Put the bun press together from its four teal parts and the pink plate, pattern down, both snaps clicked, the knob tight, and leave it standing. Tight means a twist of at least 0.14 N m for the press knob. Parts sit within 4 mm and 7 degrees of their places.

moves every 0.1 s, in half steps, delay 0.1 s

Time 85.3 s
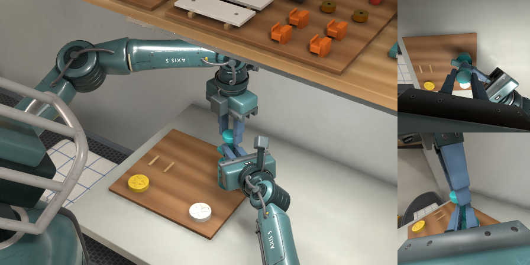C539 R512725513467517593594500533010e531718387 L513715510500600501555500417034e438668510

L499500498498618501500
L500500500498618501500
L499500498498618501500
L500500500498620501500
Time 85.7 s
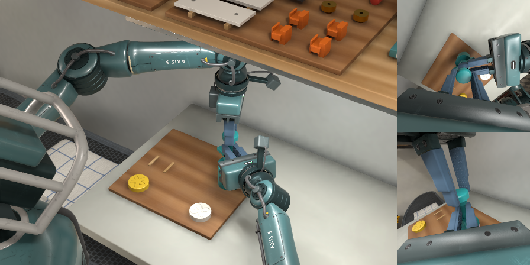C539 R512725513467517593594500533010e531718387 L513715509500600500472501404034e439671511

L500500500498620501500
L500500500498618501500e501504502
L499500498499618503500
L499498498501618502500
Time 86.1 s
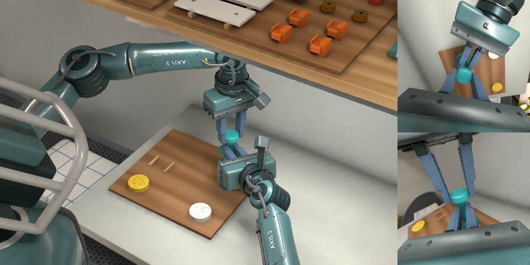C539 R512725513467518593594501533010e531718387 L513715510500600500413500451034e439673512

L499500498500620500500
L500500500498618501500
L500500500499620503500
L500500500501620502500
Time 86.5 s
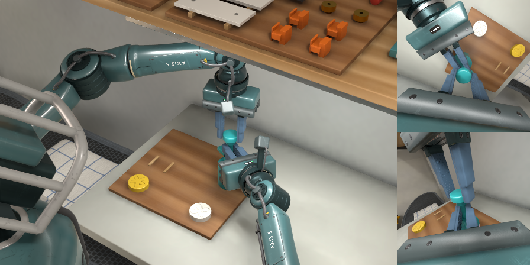C539 R512725513467517593594501533010e530718387 L513715510500600500411500546034e439674513

L500500500500618500500
L500500500500612500510
L500500500500582500500
L499500498501546502500
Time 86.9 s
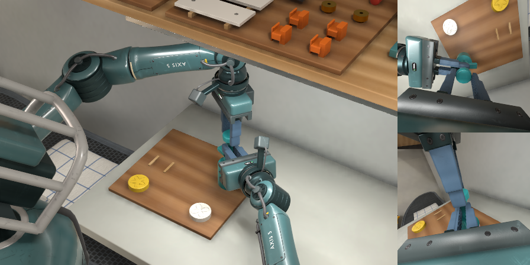C539 R512725513467517593594500533010e530718387 L513715510500600500474500596041e440677513

L500500500500518500500
L500500500500506500500
L500500500
hold
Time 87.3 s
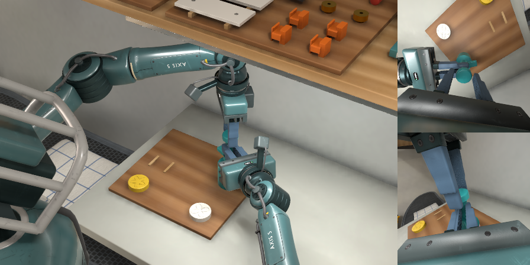C539 R512725513467517593594500533010e530719387 L513715510500600500487500599044e440677514

hold
hold
L500500500500454500500
L500500500500406500500e496486495
L500500500500388500500
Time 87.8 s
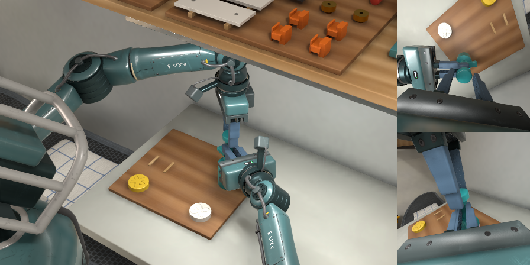C539 R512725513467517593594500533010e530719387 L513715509500600500483500599044e440677513

L500498500500388500500
L500500500499390498500
L500500500499388498500
L498500501500386500500
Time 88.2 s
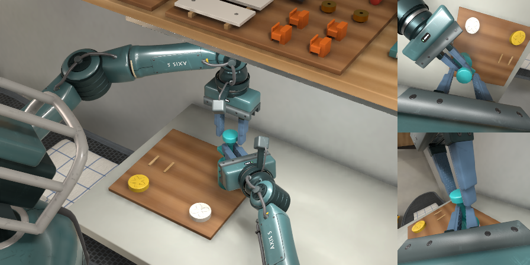C539 R512725513467517593594500533010e530719387 L513715509500600500412500547044e439674513

L500500500500388500500
L500500500500388500500
L500500500500390500500
L500500500500388500500
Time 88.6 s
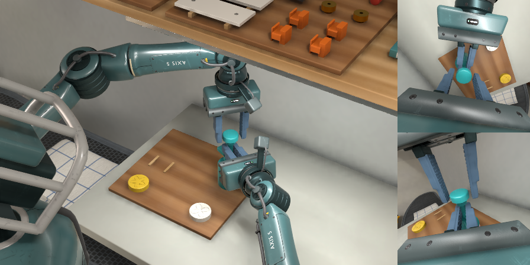C539 R512725513467517593594500533010e530719387 L513715509500600500406500466044e439673512

L500500500500388500500e498486495
L500498500500388500500
L500498500500386500500
L500500500502388499500
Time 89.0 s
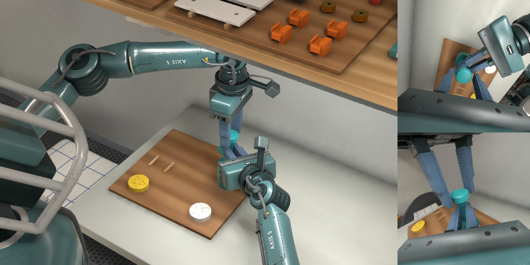C539 R512725513467517593594500533010e530718387 L513715509500600500462500407044e439671511

L500500500502388499500
L500500500500388500500
L498500501500388500500
L498500501500386500500e497484493
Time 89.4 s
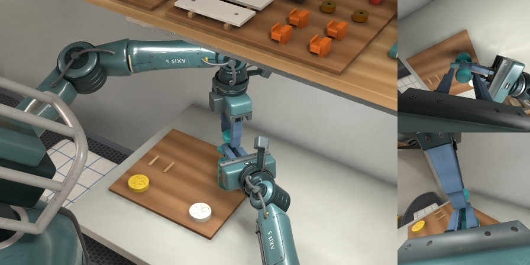C539 R512725513467517593594500533010e530719387 L513715509500600500543500410044e439669510

L500500500500388500500
L502500499500388500500
L500500500500388500500
L500498500502388499500
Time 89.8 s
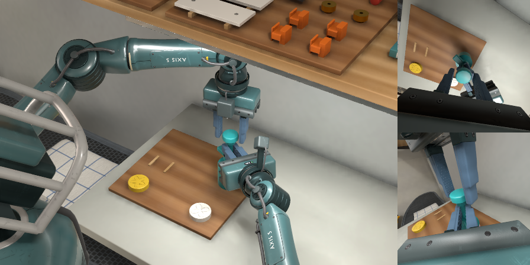C539 R512725513467517593594500533010e530718387 L513715509500600500592500461044e438667509

L500500500500398500460
L499500498500438500460
L498500501500488500460
L500500500500544500465
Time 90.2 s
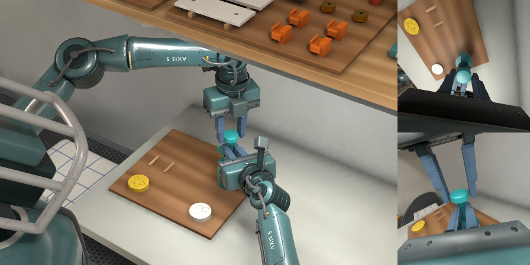C539 R512725513467517593594500533010e530718387 L513715510500600500592500538035e438665507

L500500500500588500500
L500500500500610500500e500508504
L500500500500614500500
L499500498500614500500
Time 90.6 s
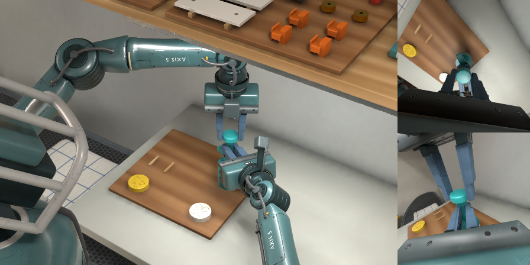C539 R512725513467517593594500533010e531718387 L513715510500600500599500486034e438666508

L500500500498616501500
L500500500498618501500
L500500500498618501500
L499500498498616501500
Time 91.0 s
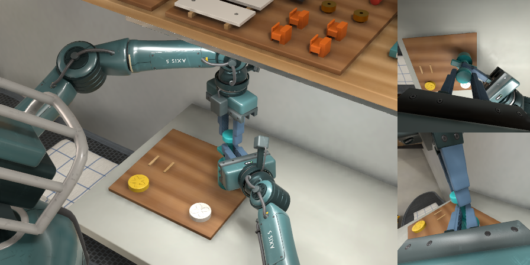C539 R512725513467517593594500533010e531718387 L513715510500600500554500416034e438669510

L499500498498616501500
L499500498498618501500e500504504
L500500500498616501500
L499498498498616501500
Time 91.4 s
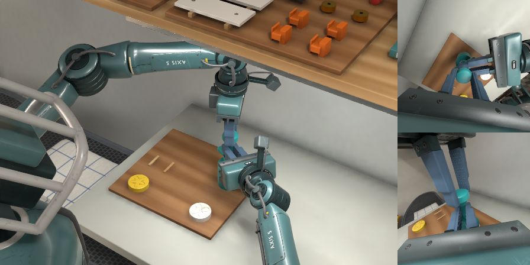C539 R512725513467518593594501533010e531718387 L513715510500600501471501404034e439671511

L500500500498616501500
L499500498498618501500
L499500498499616503500
L499500498499616503500
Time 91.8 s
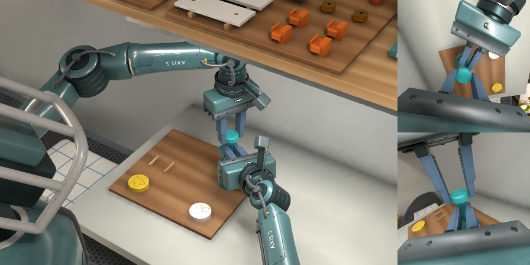C539 R512725513467517593594501533010e531718387 L513715510501600501408501460034e439673513

L500500500499616503500
L500500500499618503500
L500500500499616503500
L499500498501616502500e504504498
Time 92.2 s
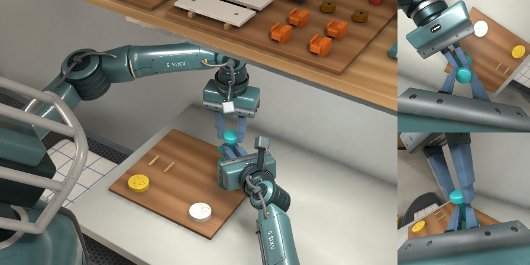C539 R512725513467517593594501533010e530718387 L513715510500600500410500544034e439675513

L499500498500612500500
L500498500500596500500
L500500500501574502500
L500500500501544502500
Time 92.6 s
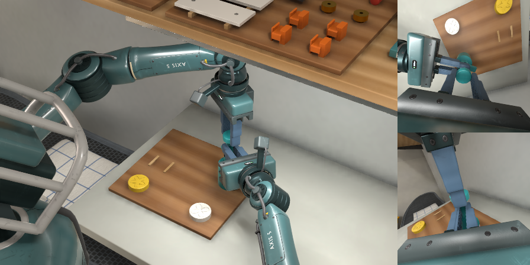C539 R512725513468517593594500533011e531718387 L513715509500600500468500595034e440677514

hold
hold
hold
R500500500500498500520
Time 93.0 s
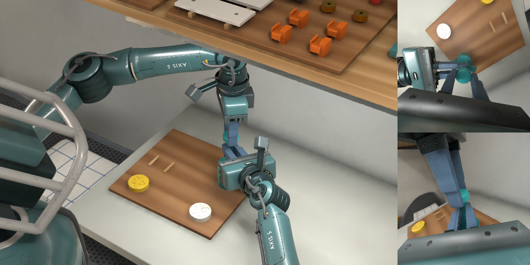C539 R512725513467517593594500533010e531718387 L513715510500600500486500599034e440677513

hold
hold
hold
hold
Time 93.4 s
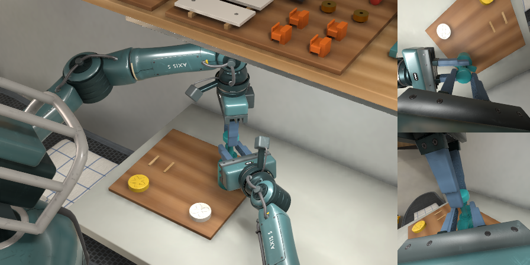C539 R512725513467517593594500534028e530719387 L513715509500600500486500599034e440677513

hold
R503500488
R512500467
R523498442 L500502500
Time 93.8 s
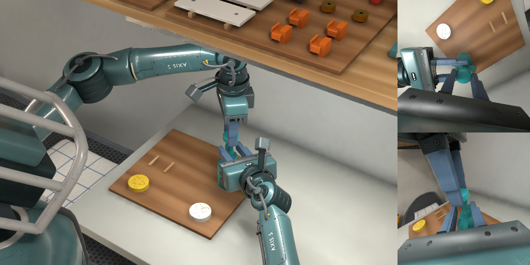C539 R513725511467517593594500534030e531719386 L513715510500600500486500599034e440677513

R528494424 L499510498
R529488417 L500522500
R526480421 L500532500
R523478433 L500532500
